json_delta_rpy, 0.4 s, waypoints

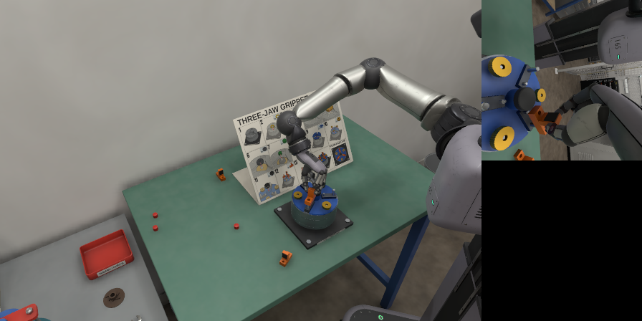R 405 -65 1011, 7 39 -92, -97 24 3, 5, tips 13 27 104, 13 52 105, 6 38 53, -8 36 46. Base. Camera 373 659 1721, 24 -73 -64, -96 -27 -5

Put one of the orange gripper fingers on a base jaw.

{"arm": {"position": {"x": 0.3, "y": 0.2, "z": -7.8}, "grip": 0.00, "thumb": {"thumb_x": 1.6, "thumb_y": 14.7, "thumb_z": -4.9}, "index": {"index_x": 2.4, "index_y": -14.1, "index_z": -5.0}, "middle": {"middle_x": 0.0, "middle_y": 0.0, "middle_z": -0.1}, "ring": {"ring_x": 0.1, "ring_y": -0.9, "ring_z": 0.8}}, "base": {"forward": -0.2, "left": -0.1, "turn_left": 0.0}}
